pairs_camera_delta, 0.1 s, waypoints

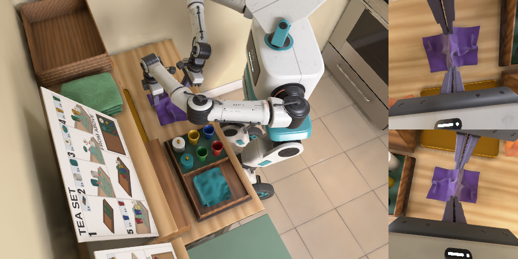R -62 -163 1423, -37 58 73, -39 -81 45, 3. L -173 -127 1402, -3 49 87, 39 81 -44, 3. Base. Camera 1230, 3 -49 -87

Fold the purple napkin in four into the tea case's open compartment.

R: position x=+0 y=+0 z=+0 rotation rx=+0.0 ry=+0.3 rz=+0.0 grip=-3 | L: rotation rx=-0.5 ry=-0.1 rz=-0.1 grip=-1 | base forward=+0 left=+0 turn_left=+0.0
